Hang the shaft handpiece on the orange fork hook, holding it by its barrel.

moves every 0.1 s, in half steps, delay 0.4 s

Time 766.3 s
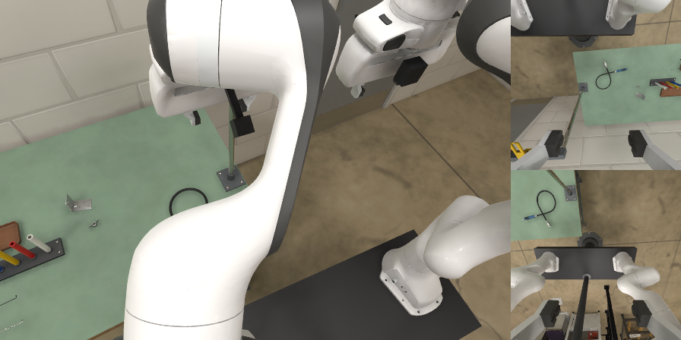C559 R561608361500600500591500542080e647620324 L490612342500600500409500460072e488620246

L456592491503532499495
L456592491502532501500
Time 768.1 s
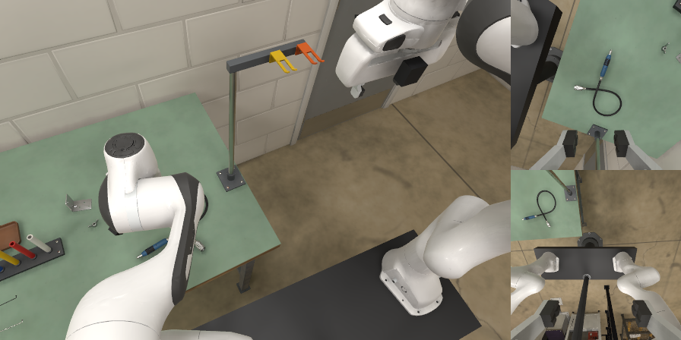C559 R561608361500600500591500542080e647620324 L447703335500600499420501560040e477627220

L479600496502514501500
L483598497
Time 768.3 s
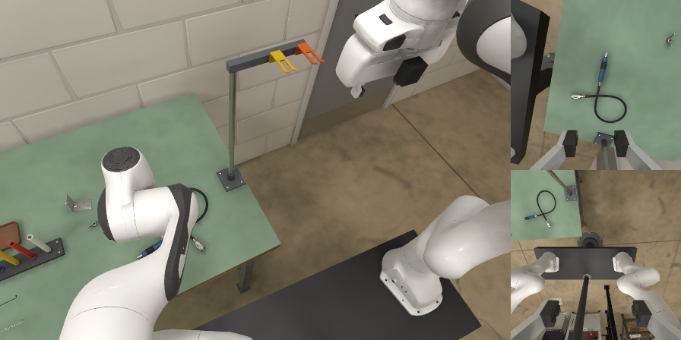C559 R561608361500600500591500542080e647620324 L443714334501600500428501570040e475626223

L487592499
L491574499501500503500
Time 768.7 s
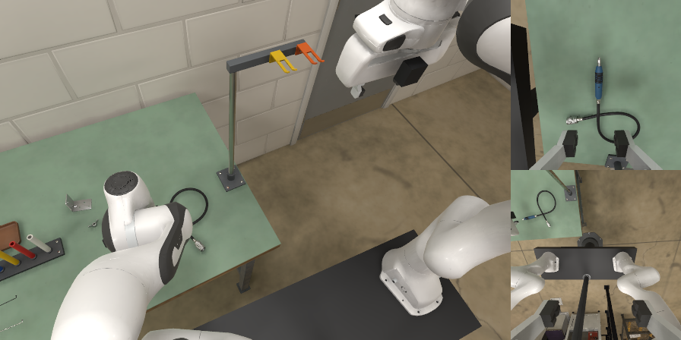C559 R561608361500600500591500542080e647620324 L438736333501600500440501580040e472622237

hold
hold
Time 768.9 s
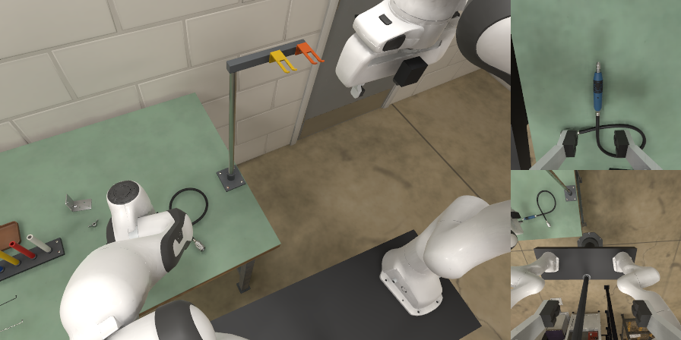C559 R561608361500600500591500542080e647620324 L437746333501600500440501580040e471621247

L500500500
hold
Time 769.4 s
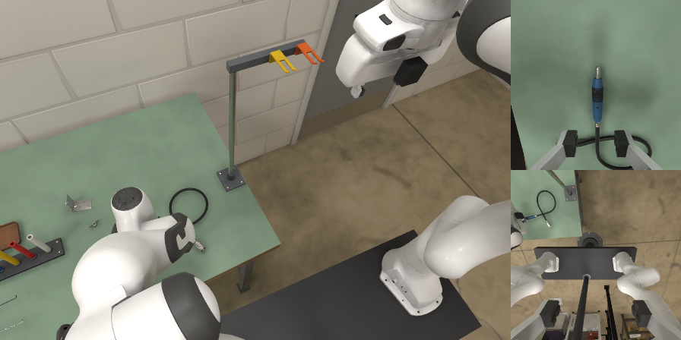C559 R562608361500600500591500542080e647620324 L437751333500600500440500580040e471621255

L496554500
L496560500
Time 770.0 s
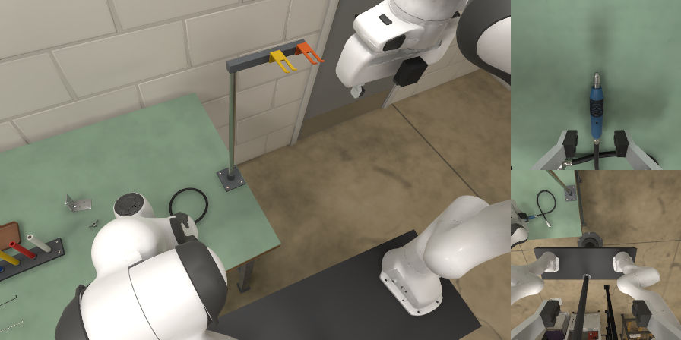C559 R561608361500600500591500542080e647620324 L436759333500600500440500580040e472622267

hold
Le507502507
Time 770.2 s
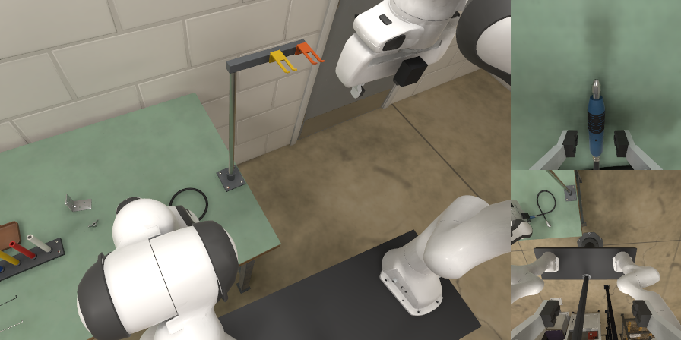C559 R561608361500600500591500542080e647620324 L436765333500600500440500580040e475624277

L500500500500500500460
hold
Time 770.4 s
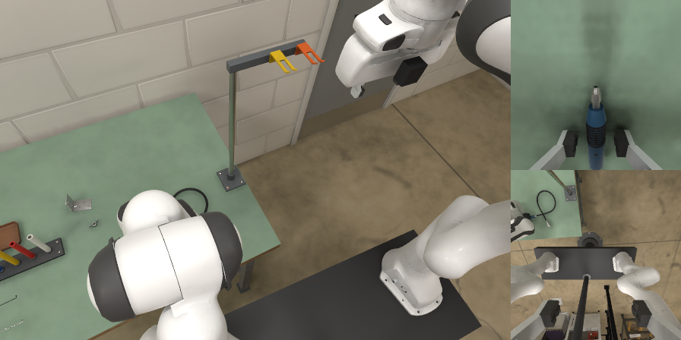C559 R561608361500600500591500542080e647620324 L435769333500600500440500580040e477625283

hold
hold
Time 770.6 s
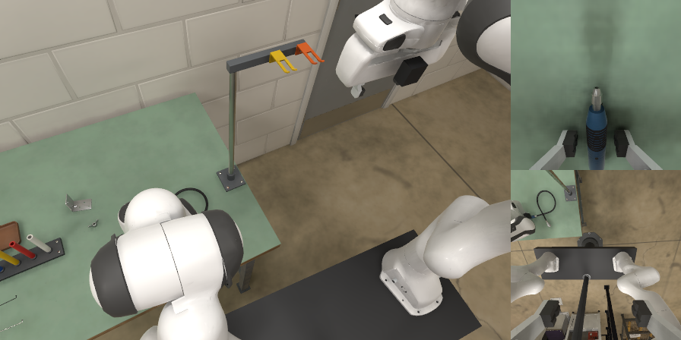C559 R562608361500600500591500542080e647620324 L435769333500600500440500580040e477626284

hold
hold
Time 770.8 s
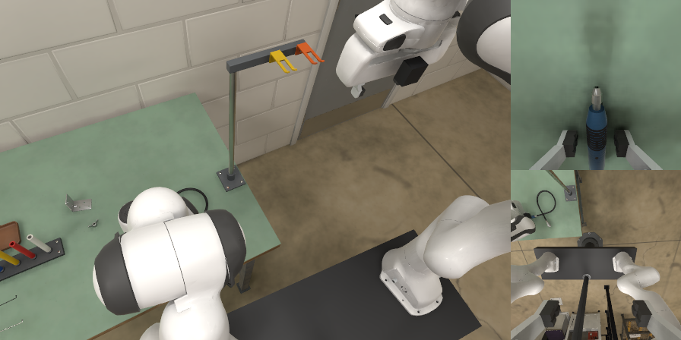C559 R562608361500600500591500542080e647620324 L436769333500600500440500580040e478626285

hold
hold
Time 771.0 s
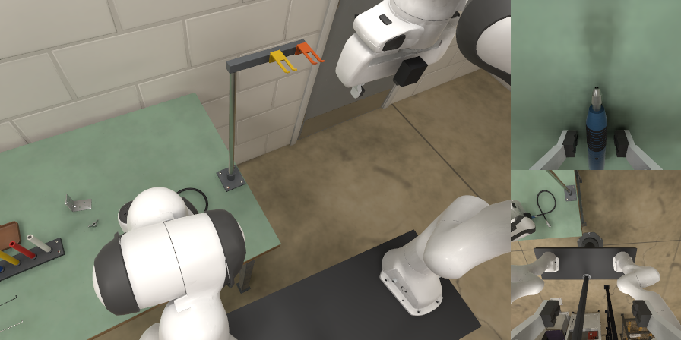C559 R561608361500600500591500542080e647620324 L436769333500600500440500580037e478626285

R511492505 L500486500
R524484510 L499470502
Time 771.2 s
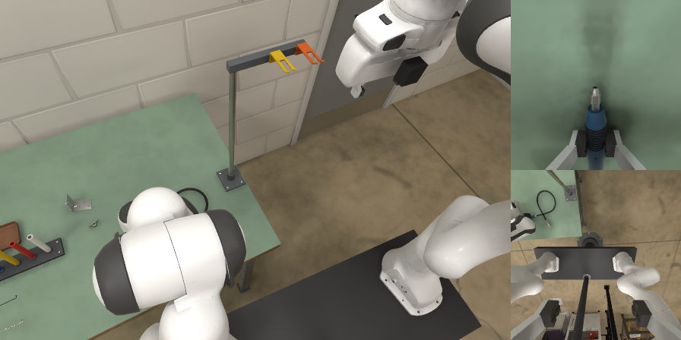C559 R561608361500600500591500542080e647620324 L436769333500600500440500580018e478626285

R537476516 L502456501
R544472520 L507446500
R547470523 L512432500502504504500
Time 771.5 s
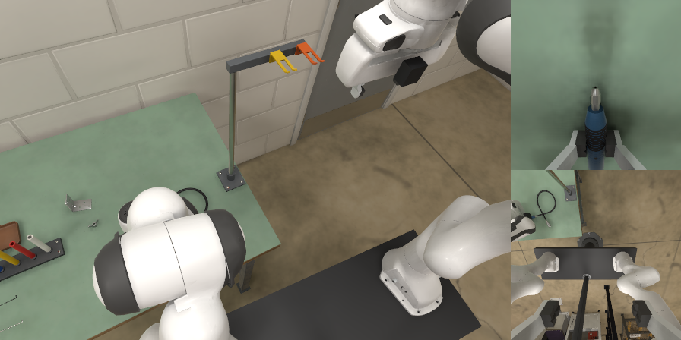C559 R562607361500600500591500542080e647620324 L436769333500600500440500580018e478626285

R550468522 L514418500504510509500
R552468523 L516406501504514517500
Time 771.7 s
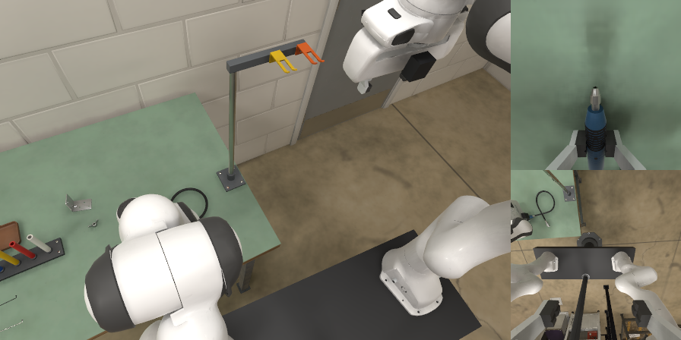C559 R565605363500600500591500542080e648620324 L435765333500600500440500580018e477624280

R552468523 L518400502505518522500
R546472522 L521400501506520525500
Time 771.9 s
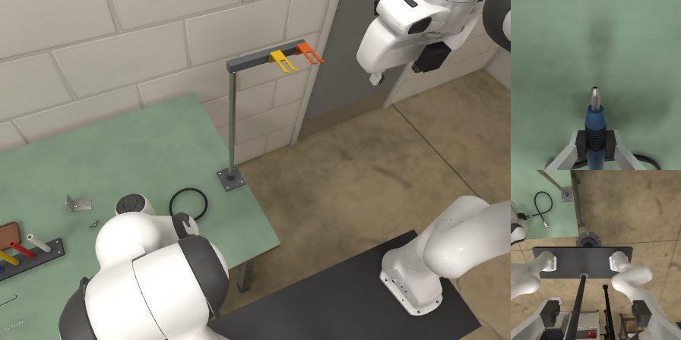C559 R570602365500600500591500542080e648620324 L437758333499600500440500580018e473622269

R533480516 L521400501505522527500
R518490509 L522400502504522528500
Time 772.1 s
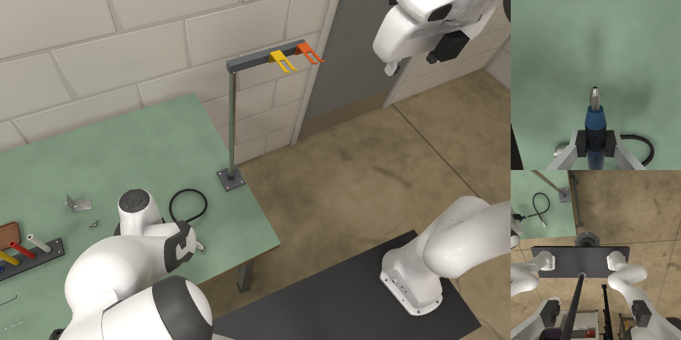C559 R576598368499600500591500542080e648620325 L438749333494600502444495582018e469621254

L524400503505522529500
L524400503506522528500
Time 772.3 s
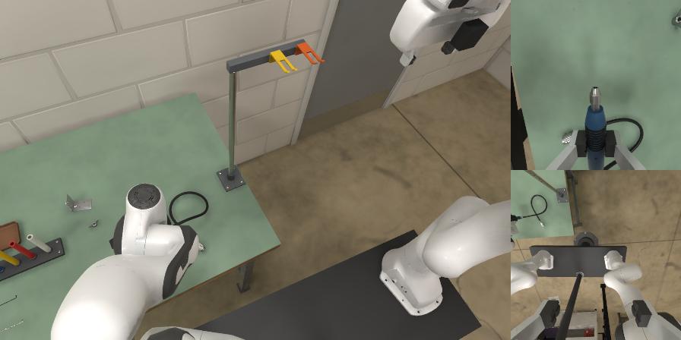C559 R582594370499600500591501542080e648620326 L440738333485599505450488586018e470622239

L525400506505524527500
L526402507504524528500
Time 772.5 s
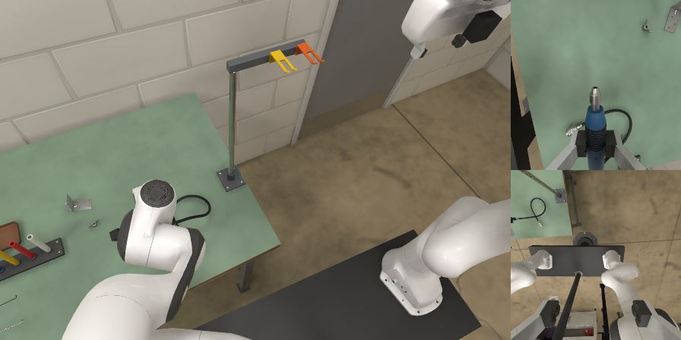C559 R585593372499600500591501542080e647620327 L442727333475596508459481589018e472625227

L529402506505522529500
L531402507506522528500
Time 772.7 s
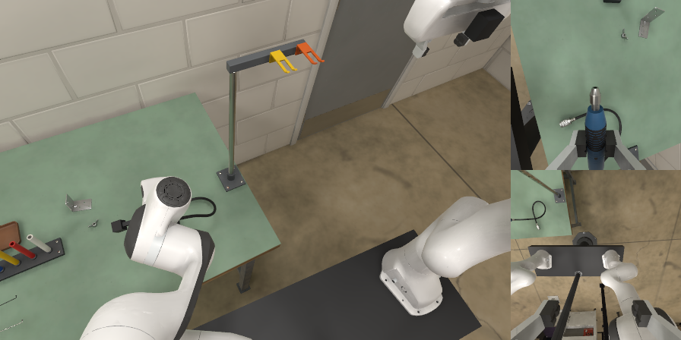C559 R585592372500600500591500542080e647620328 L445716334465593513469475592018e474629217

L531402510506522528500
L533404511506522528500
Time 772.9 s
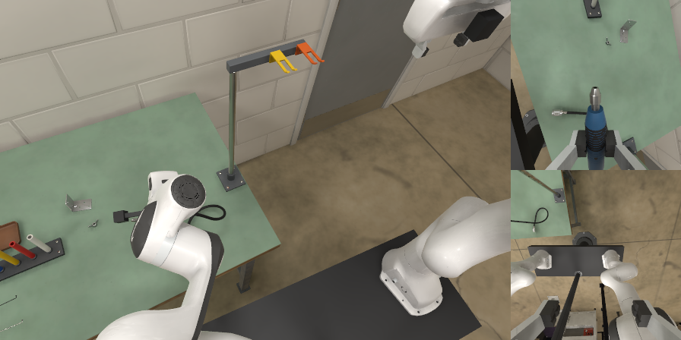C559 R585592372500600500591500542080e647620328 L448705334456588519481471594018e475633210

L535404512506522528500
L535406515506522528500
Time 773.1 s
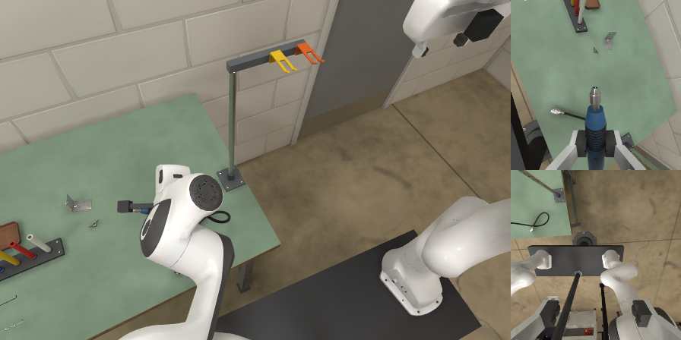C559 R585593372500600500591500542080e647620328 L450697335450584523489468594018e476637204

L539408517506520528500
L542408517506520528500
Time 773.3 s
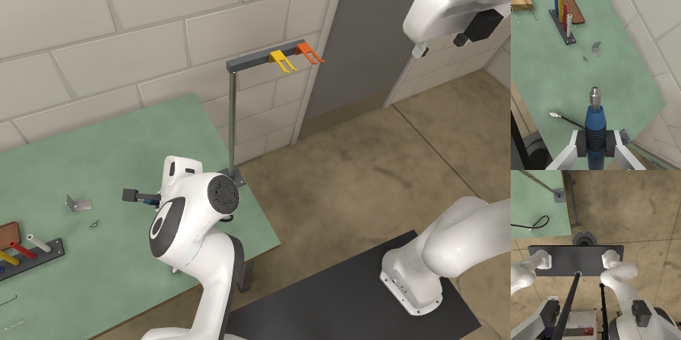C559 R585592372500600500591500542080e647620328 L453686336444577530501465594018e476640201

L544410520506522528500
L544412523508522529500
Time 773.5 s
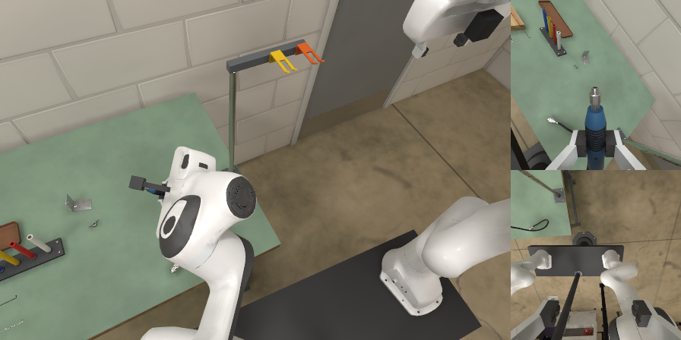C559 R585592372500600500591500542080e647620328 L458672337438568538516464592018e476641199

L550414526508522529500e495490511
L554416527508522529500
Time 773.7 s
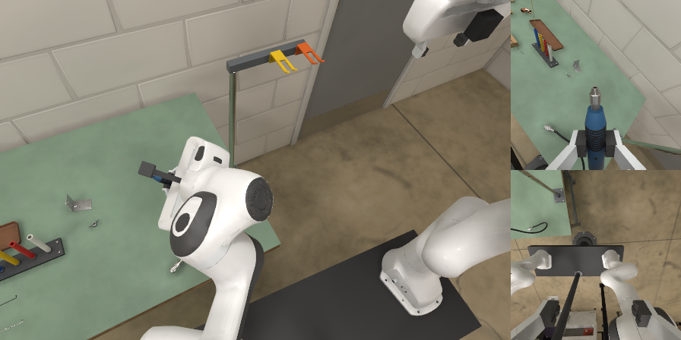C559 R585593372500600500591500542080e647620328 L463662339434560544527464589018e477642199

L556422531507522526500
L562426537507522526500
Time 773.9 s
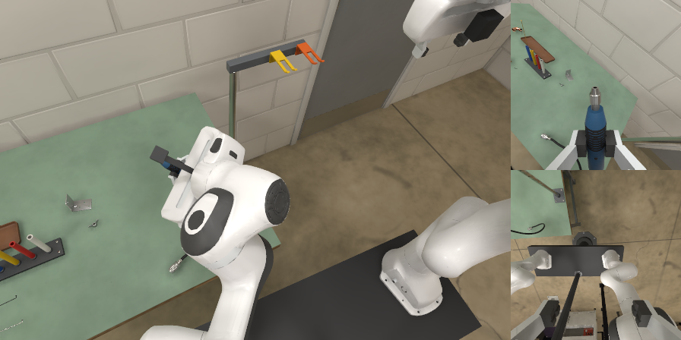C559 R585592372500600500591500542080e647620328 L468652342432552552539466586018e477642199

L563432539508522529500
L568438543508524529500
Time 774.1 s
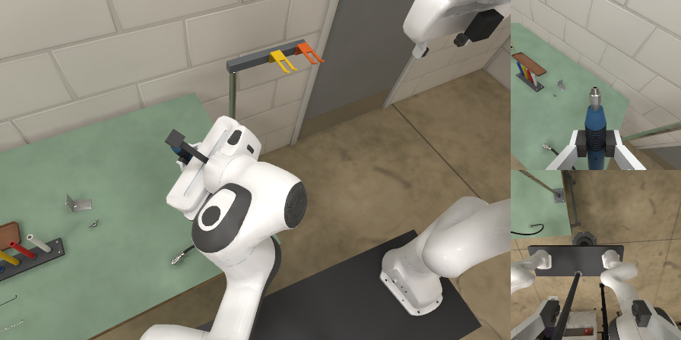C559 R585592372500600500591500542080e647620328 L473642344431543559550469581018e476640200

L572444547508524529500
L576454552508522529500
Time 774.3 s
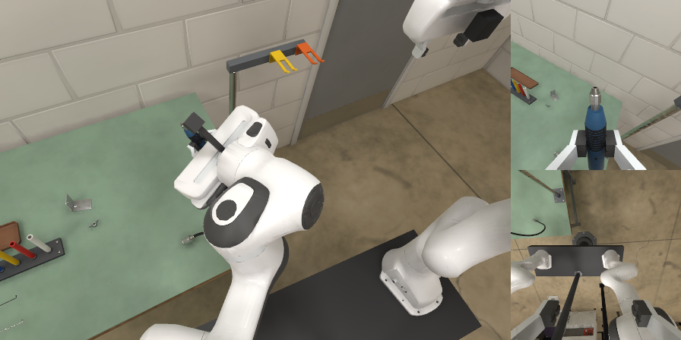C559 R585593372500600500591500542080e647620328 L478636347432537564557472577018e477639202

L576464555508522529500
L580472557507522526500
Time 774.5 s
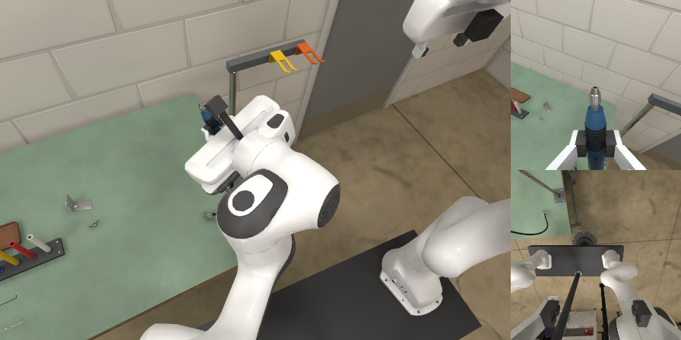C559 R585593372500600500591500542080e647620328 L487626353435525572568478570018e478636206

L582482561505518522500e518470561
L583492564505514518500e520470569
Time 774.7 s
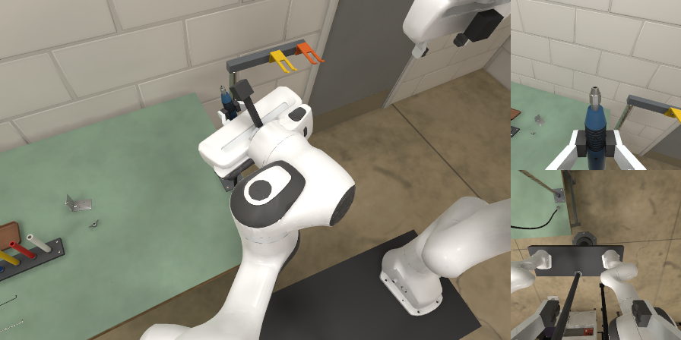C559 R585592372500600500591500542080e647620328 L495620358439517578576485563018e479633210

L579498562505510510500
L568500554
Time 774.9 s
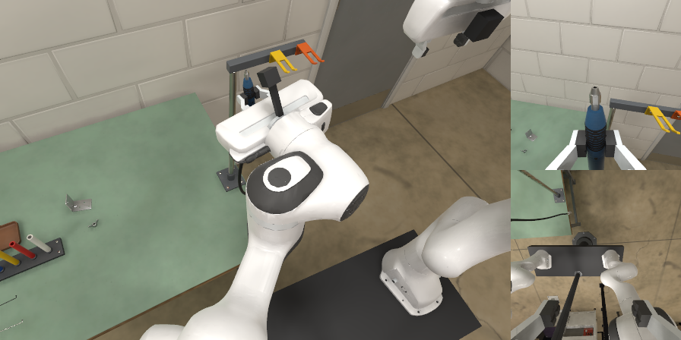C559 R585592372500600500591500542080e647620328 L504617364444508583582492556018e482630215

L557502545501502503500
L541502533
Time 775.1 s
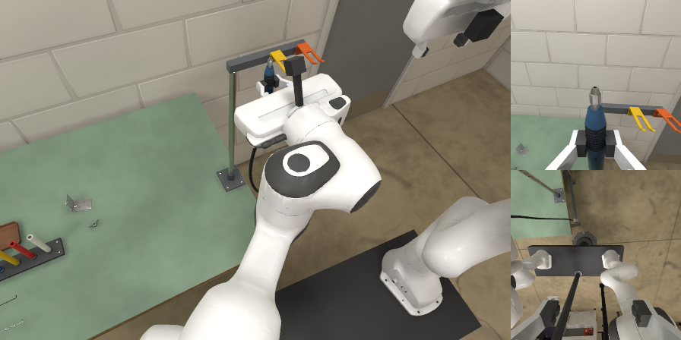C559 R585592372500600500591500542080e647620328 L514615371449503586586498551018e484626222

L527500521
L516500512
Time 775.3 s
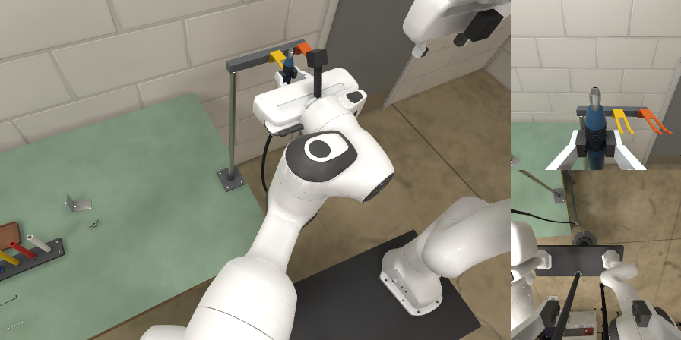C559 R585592372500600500591500542080e647620328 L522615378451501587587499549018e487623230

hold
hold
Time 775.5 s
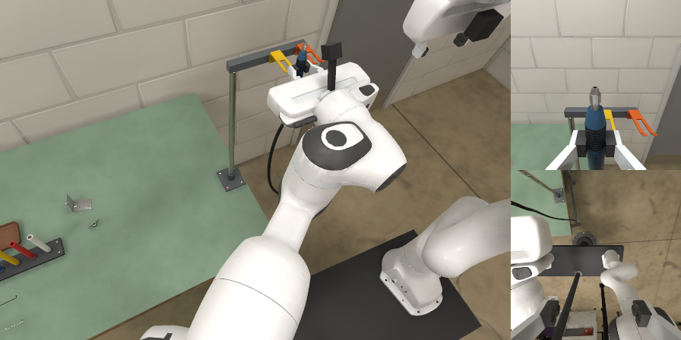C559 R585593372500600500591500542080e647620328 L528615383452501588588500548018e489622237

hold
hold
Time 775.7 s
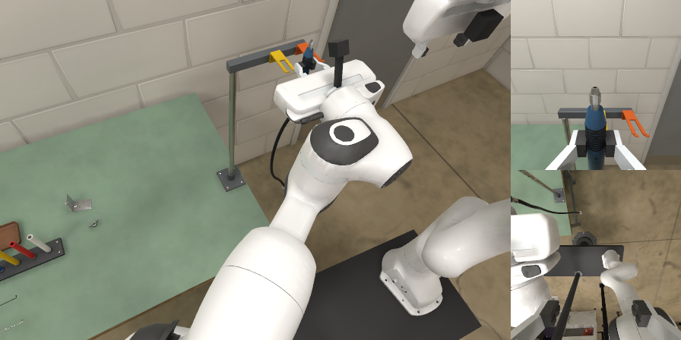C559 R585593372500600500591500542080e647620328 L531615385452500588588500548018e490621240

hold
hold
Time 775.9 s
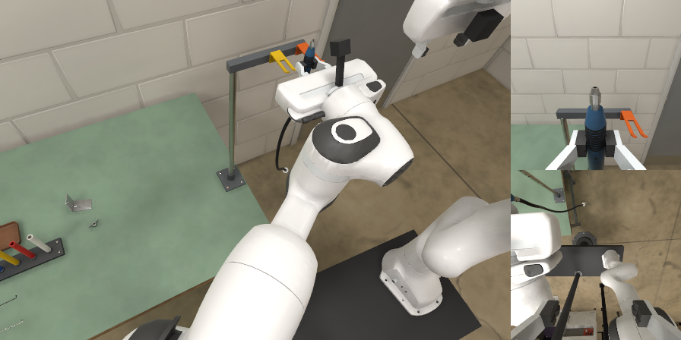C559 R585593372500600500591500542080e647620328 L531615385452500588588500548018e490621241

hold
hold
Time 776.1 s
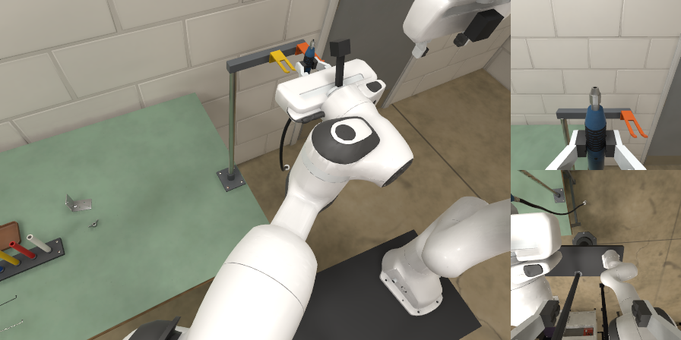C559 R585593372500600500591500542080e647620328 L531615385452500588588500548018e490621241

hold
hold
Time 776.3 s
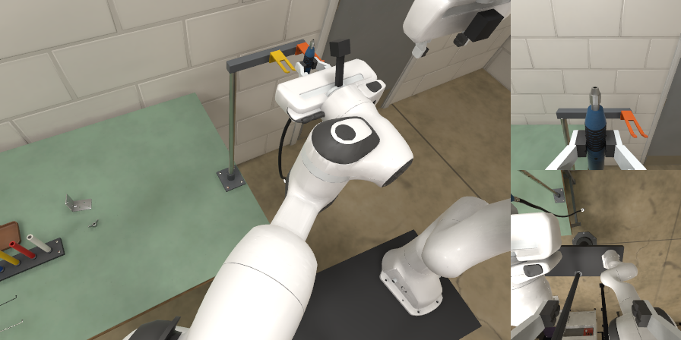C559 R585592372500600500591500542080e647620328 L531615385452500588588500548018e490621241

hold
hold
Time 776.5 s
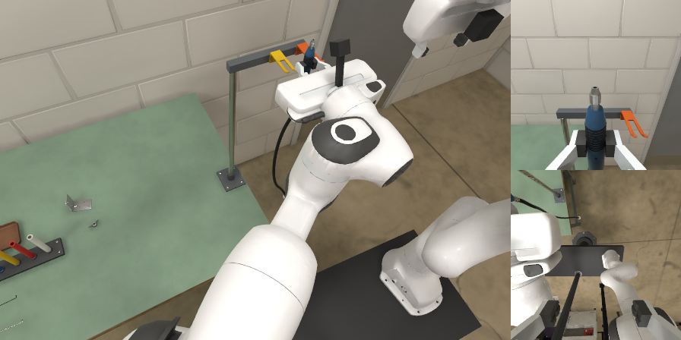C559 R585592372500600500591500542080e647620328 L531615385452500588588500548018e490621241

hold
hold
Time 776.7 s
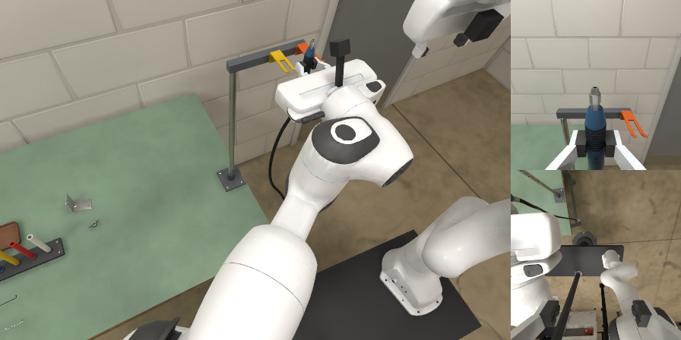C559 R585592372500600500591500542080e647620328 L531615385452500588588500548018e490621241

hold
hold
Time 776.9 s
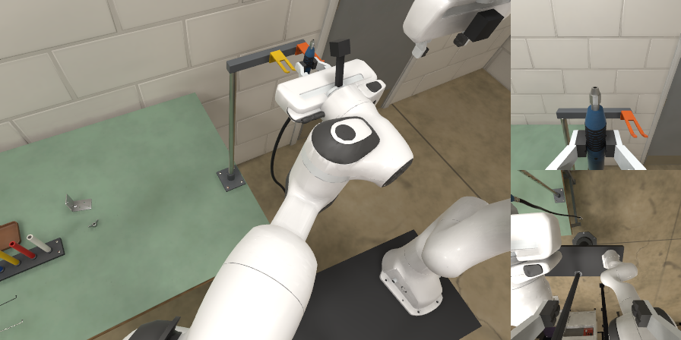C559 R585592372500600500591500542080e647620328 L531615385452500588588500548018e490621241

hold
hold
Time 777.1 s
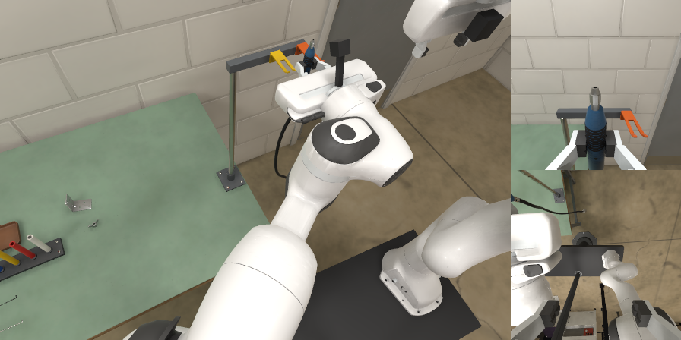C559 R585592372500600500591500542080e647620328 L531615385452500588588500548018e490621241

hold
hold
